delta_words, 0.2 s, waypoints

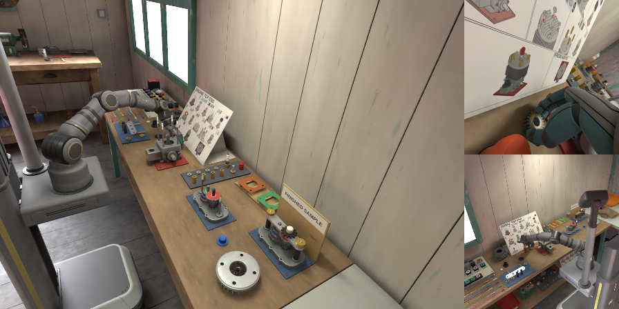R -240 710 1269, 0 100 0, 80 0 -60, 27, tips 13 19 104, 20 58 105, 5 59 105. Base. Camera 726, 4 51 86, 100 -8 0

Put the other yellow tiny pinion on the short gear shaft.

R up 4 near 1 tipaway 0 close 16t501511498i499495499m500496499 B500500500
